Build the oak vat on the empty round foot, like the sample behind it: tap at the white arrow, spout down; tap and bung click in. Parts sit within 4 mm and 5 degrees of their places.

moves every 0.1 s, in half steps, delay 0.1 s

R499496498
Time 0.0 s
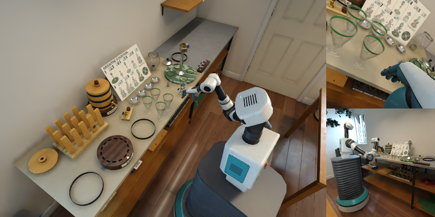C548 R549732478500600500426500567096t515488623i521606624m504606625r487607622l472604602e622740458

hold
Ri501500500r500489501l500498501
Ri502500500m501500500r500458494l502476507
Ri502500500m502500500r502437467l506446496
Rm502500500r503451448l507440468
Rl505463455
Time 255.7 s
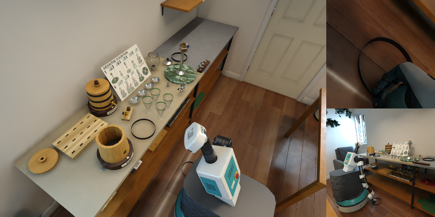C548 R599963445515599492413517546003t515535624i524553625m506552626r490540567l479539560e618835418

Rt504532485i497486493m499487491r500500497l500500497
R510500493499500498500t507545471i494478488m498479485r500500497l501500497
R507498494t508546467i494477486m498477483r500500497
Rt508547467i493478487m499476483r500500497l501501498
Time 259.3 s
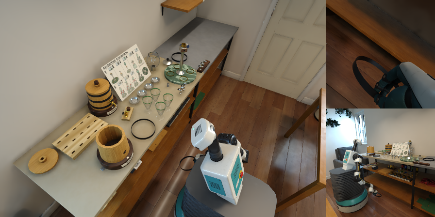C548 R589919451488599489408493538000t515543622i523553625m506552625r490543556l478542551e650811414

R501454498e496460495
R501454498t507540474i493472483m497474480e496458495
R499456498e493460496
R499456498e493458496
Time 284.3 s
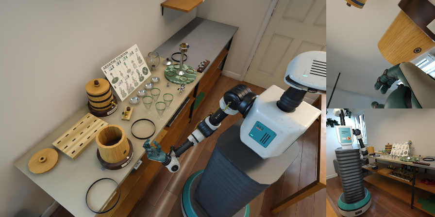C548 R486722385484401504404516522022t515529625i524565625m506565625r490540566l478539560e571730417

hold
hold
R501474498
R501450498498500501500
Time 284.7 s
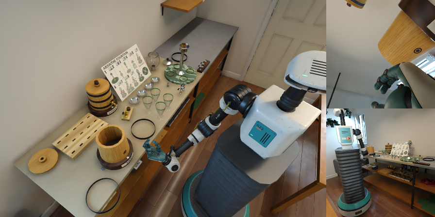C548 R486721385484401504404516522022t515529625i524565625m506565625r490540566l478539560e571730417

R495436489486500502500
R487440477471500502500
R480466462455498503500
R477498457447498504500
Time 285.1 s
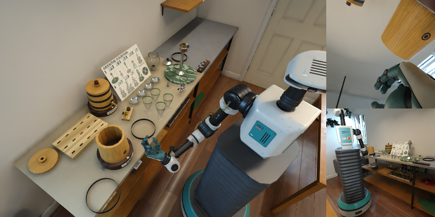C548 R485710383486402517404518520022t515529625i524565625m506565625r490540566l478539560e571730416

R473516454441498505500
R472518454441500505500
R473516454441500505500
R475516458441498505500
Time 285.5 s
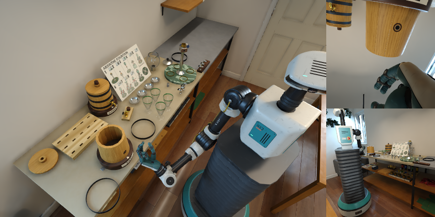C548 R479714375488417555403521511022t515529625i524565625m506565625r490540566l478539560e565730395

R475516458441498505500
R475514459441498505500
R475514459441498505500
R476514461441498505500
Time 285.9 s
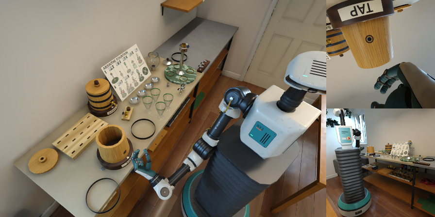C548 R473719367490450586402519500022t515529625i524565625m506565625r490540566l478539560e557722375

R476512461439498506500
R476510461439500506500
R476512463441500505500
R476512463441498505500
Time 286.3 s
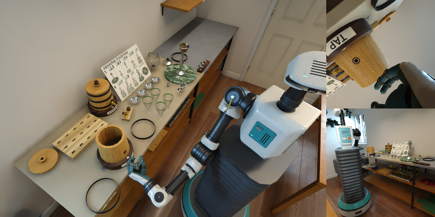C548 R467724360491490599401514493022t515529625i524565625m506565625r490540566l478539560e553715364

R477512465441498505500
R475510466439498506500
R476512468441498505500
R476512468441498505500
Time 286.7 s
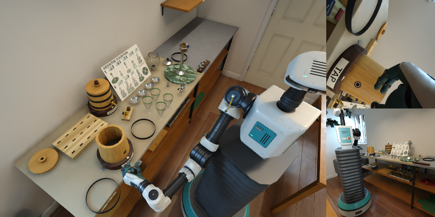C548 R462729353490526596401507488022t515529625i524565625m506565625r490540566l478539560e551712361

R478514469441498505500
R476512470439498506500
R477514471441498505500
R477514471441498505500
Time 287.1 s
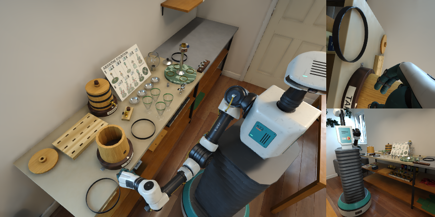C548 R457734346488563577401498486022t515529625i524565625m506565625r490540566l478539560e550710360

R477516471441500505500
R475516474442500507500
R475516474440498508500
R478518475441498505500
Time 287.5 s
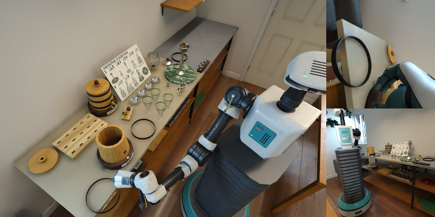C548 R451739339484588545401488488022t515529625i524565625m506565625r490540566l478539560e548712363

R478520475443498505500
R480524477451500504500
R486530481468500504500
R492528486486500502500
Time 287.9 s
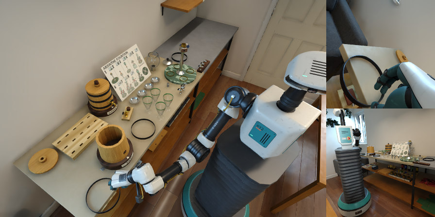C548 R446744333481598509402482493022t515529625i524565625m506565625r490540566l478539560e548715369

R498520492
R501506496
hold
hold
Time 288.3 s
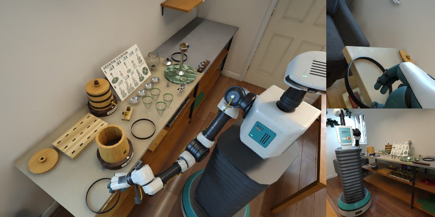C548 R445748331481598506402481494022t515529625i524565625m506565625r490540566l478539560e547715370

R503516503496500501500
R502538506492500502500
R502554508490500501500
R501550504490500501500
R502546501
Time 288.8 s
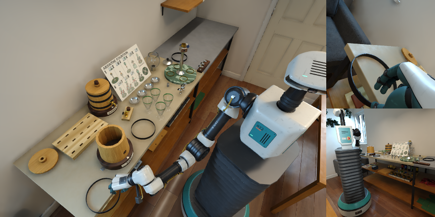C548 R445755332480598502402480494022t515529625i524565625m506565625r490540566l478539560e548717372

R502536501
R502518499
hold
hold
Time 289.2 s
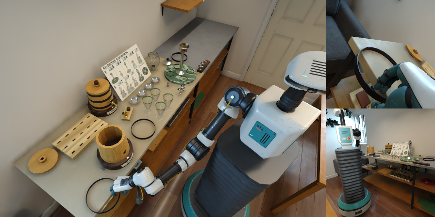C548 R445763332480598499402480495022t515529625i524565625m506565625r490540566l478539560e548717373

hold
Rt500506500i500496500m500495500
hold
Rt500506500i500496500m500495500
Rt500505500i500496500m500495500
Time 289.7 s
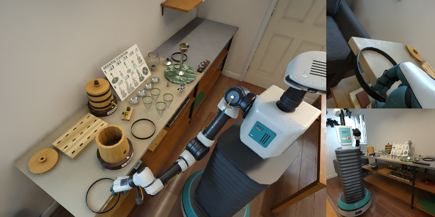C548 R445763332480598499402480495013t515534625i524562625m506561625r490540566l478539560e548717373

Rt500505500i500496500m500495500
Rt500505500i500495500m500495500
Rt500505500i500495500m500495500
Rt500502500i500495500m500495500
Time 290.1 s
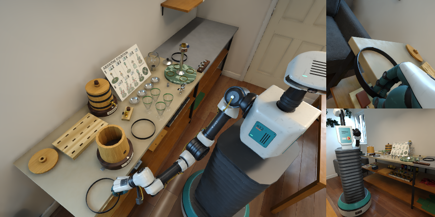C548 R445763332480598499402480495002t515539625i524557625m506555625r490540566l478539560e548717373

Rt500500499i499495500m500500499
Rt501513495i498496498m500495497
Rt504534484i496487494m499486492r500500498l501501498
Rt508548469i495479488m498477486r500500497
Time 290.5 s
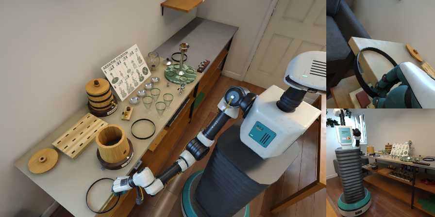C548 R445763332480598499402480495000t515540624i523554625m507554625r490540566l478539560e548717373

Rt509549464i495475485m496475483r500500497l501500497
Ri495474485m496474482r500500497l501500497
Rt509547465m497473482r500500497
R502484501r500500497l500500498
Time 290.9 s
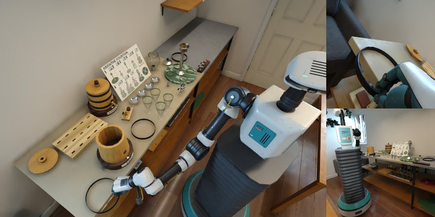C548 R445763332480598499402480495000t515544623i523554625m506554625r490540562l479539556e548717373

R502466501r500500497l500500498
R502446501
R503430503r500501497l500501498
R503414510499502502500
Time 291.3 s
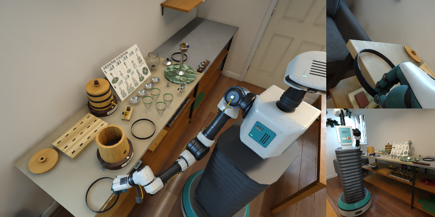C548 R445757332480598499402480495000t514544623i523554625m506554626r490540559l479540553e548717373

R504396522t509546466m497472480l500501498
R506386527501504504500
R507382529501504504500t509546467r500501499l500501499
R507382529501506504500
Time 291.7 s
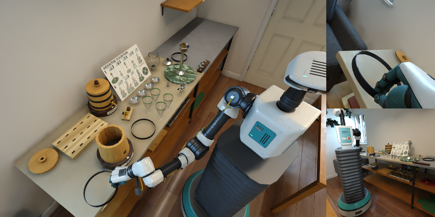C548 R445739336479598499402479497000t514544623i523554625m507555626r490541557l478541552e548717374

R505382532
R508390539501506504500r499502499
R508398554499508504500
R512422574500512506500
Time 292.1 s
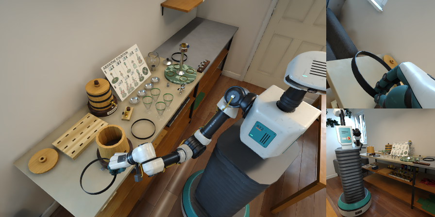C548 R446716343477597500403477500000t514544623i523554625m507555626r490542556l478542551e543714375

R512452597502516508500
R516476608502518508500
R516482614501518510500m497471479
R515484612501518510500
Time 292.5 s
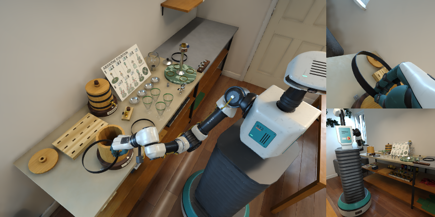C548 R448706361473596503404473510000t514544623i523554625m507555626r490543556l478542551e539716387

R515486606501518510500
R513492586502514508500
R510504562502510506500
R507508536
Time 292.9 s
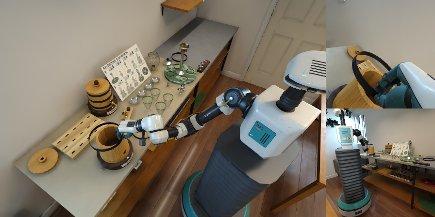C548 R450704384467594507408466521000t514544623i523554625m506555626r490543556l478542551e539717414

hold
hold
Rt509545468m497471478
hold
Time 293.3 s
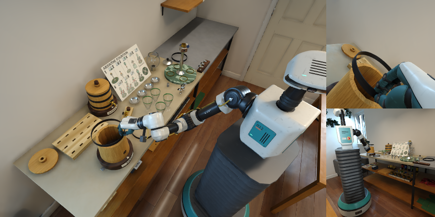C548 R451705387467594508409466522000t514544623i523554625m506555626r490543556l478542551e540717417

R504504499502502506500
R504516499505504511500
R506526498507506515500
R505528496507506517500
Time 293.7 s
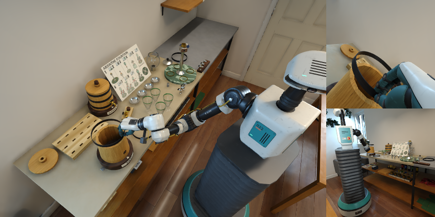C548 R450708387463592511411461523000t514544623i523554625m507555626r490543556l478542551e544720416

R505526496506504513500
R503522497
R500516500501500504500
R498508501
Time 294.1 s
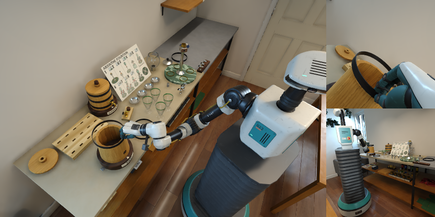C548 R451713387457589514414455524000t514544623i523554625m507555626r490543556l478542551e548722415

R494502502500500500500
R490496503498500494500
R487496504498500488500t509545469i494473485m497470478
R487496504497500484500
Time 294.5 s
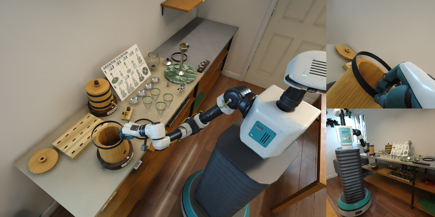C548 R449715388458590514414456524000t514544623i523554625m507554626r490543556l478542551e548722415

R489496503495500483500
R492496502494500481500
R494496502495500485500i494475485
hold
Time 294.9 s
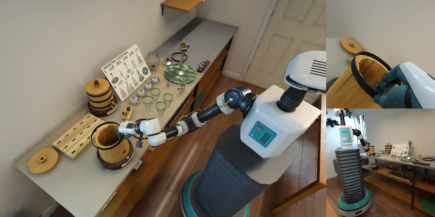C548 R447714388471595510408470525000t514543624i524553625m506554626r490543556l478542551e540717415

hold
hold
Rt501504499i501508500m500503498l501500500
Rt500499500i500511500m502511499
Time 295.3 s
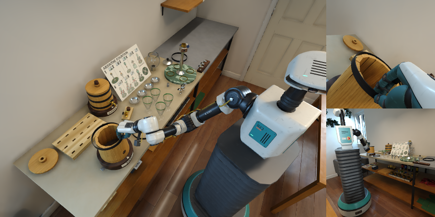C548 R447714388473596510408472526000t514543624i523555625m506555626r490543556l478542551e540717415

Rt500501500i502524504m503516503
Rt500501500i503523503m504523506
R499502498i504523501m503524504
R501502498i505521497m503524501
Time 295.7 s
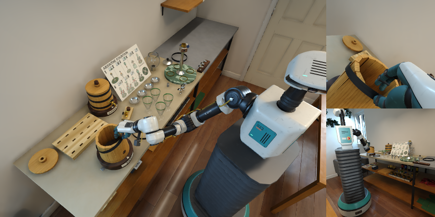C548 R447714388473596510408471526022t514541625i526580628m510577630r490543556l479542551e540717415

Ri504521496m503525498
Ri504520494m503525496
Ri503519493m503524494
Ri503518492m502524491
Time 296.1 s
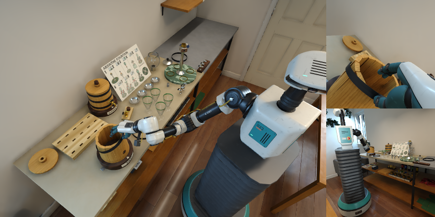C548 R447714388473596510408471526055t514541624i532609622m514613627r490543556l479542551e540717415

Ri503517490m502523489
Ri502514490m502522486
Ri502513490m502519486
R504510499501500502500i502514487m501514488
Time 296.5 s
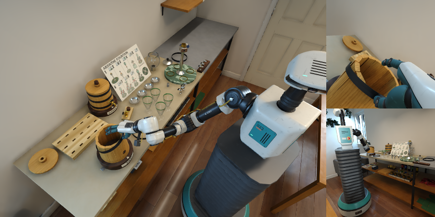C548 R447714388473596510408471526077t514541624i535627611m517639613r490543556l479542551e540717415

R508516498502498506500i502512488m500509492
R510520497503498511500m500505495
R508516498504500513500
R504514499504500513500
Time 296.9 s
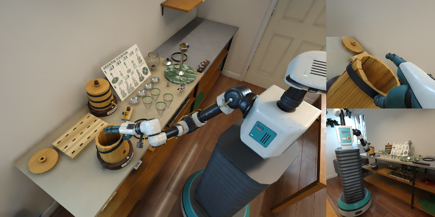C548 R448717388467594511410465525090t513541624i537641598m517652602r490543556l479542551e544720416

R503512497504500513500
R504512499505500515500
R504508499503498516500
R506508498503498516500
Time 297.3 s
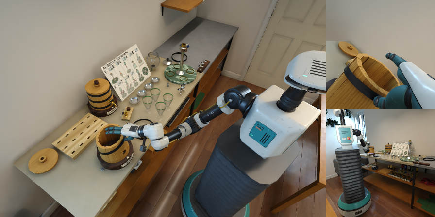C548 R449719388459590514413457524092t513539625i537642598m517652602r490543556l479542551e548722416

R505508496505500515500
R503510497505500515500
R503508497505500515500
R504508499505500515500
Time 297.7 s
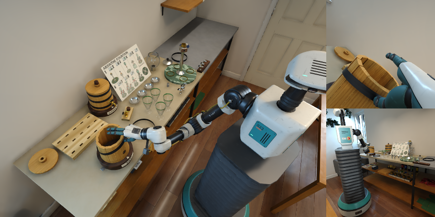C548 R449720388449584516419446522092t513540625i537642598m517652602r490543556l479542551e554725418

R504508499504498513500
R504508499502498514500
R503510497503500516500
R503510497505500515500
